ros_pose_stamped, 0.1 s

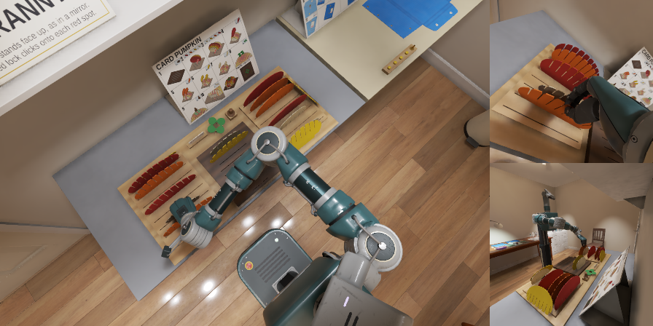R 469 145 126, 0 -1 -100, 100 0 0, 0, tips 15 39 124, 24 53 125, 6 52 126, -10 40 65, -21 39 59. Base. Camera 271 44 1082, 20 -19 -96, -65 -76 1
pose: {position: {x: 0.4693, y: 0.1449, z: 0.1257}, orientation: {x: 0.706, y: 0.708, z: -0.002, w: 0.002}}
gripper: {position: 0.0000}
thumb: {thumb_x: 0.0149, thumb_y: 0.0391, thumb_z: 0.1241}
index: {index_x: 0.0235, index_y: 0.0530, index_z: 0.1251}
middle: {middle_x: 0.0061, middle_y: 0.0525, middle_z: 0.1256}
ring: {ring_x: -0.0095, ring_y: 0.0404, ring_z: 0.0652}
little: {little_x: -0.0211, little_y: 0.0388, little_z: 0.0592}
base: {forward: 0.0000, left: 0.0000, turn_left: 0.000}

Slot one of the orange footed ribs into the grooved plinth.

pose: {position: {x: 0.4685, y: 0.1421, z: 0.1443}, orientation: {x: 0.706, y: 0.708, z: -0.002, w: 0.002}}
thumb: {thumb_x: 0.0170, thumb_y: 0.0523, thumb_z: 0.1187}
index: {index_x: 0.0221, index_y: 0.0486, index_z: 0.1228}
middle: {middle_x: 0.0055, middle_y: 0.0457, middle_z: 0.1219}
ring: {ring_x: -0.0095, ring_y: 0.0404, ring_z: 0.0627}
little: {little_x: -0.0201, little_y: 0.0388, little_z: 0.0565}
